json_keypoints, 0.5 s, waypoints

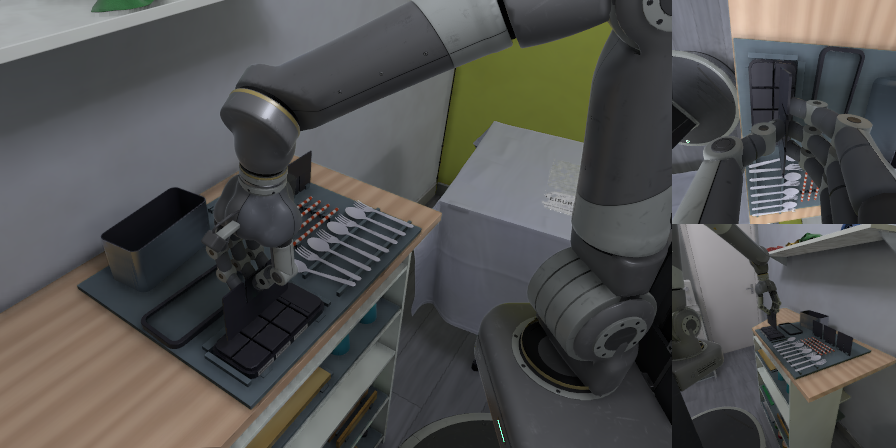R 501 -103 147, 12 -9 -99, 80 -58 15, 0, tips 0 -9 175, 30 11 177, 0 11 177, -30 11 177. Base. Camera 404 475 681, -3 -80 -60, -100 2 2
{"arm": {"points": [486.1, -91.7, 265.8, 492.8, -97.0, 145.7, 508.8, -108.7, 148.8], "thumb": [0.0, -9.1, 175.0], "index": [30.3, 10.8, 177.3], "middle": [0.0, 10.9, 177.3], "ring": [-30.3, 10.9, 177.3]}, "base": [0.0, 0.0, 0.000]}

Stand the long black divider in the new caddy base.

{"arm": {"points": [484.9, -85.3, 248.3, 489.6, -89.4, 128.1, 505.6, -101.0, 130.7], "thumb": [0.0, 10.8, 164.7], "index": [30.3, 0.1, 172.6], "middle": [0.0, 0.1, 172.6], "ring": [-30.3, 0.2, 172.6]}}
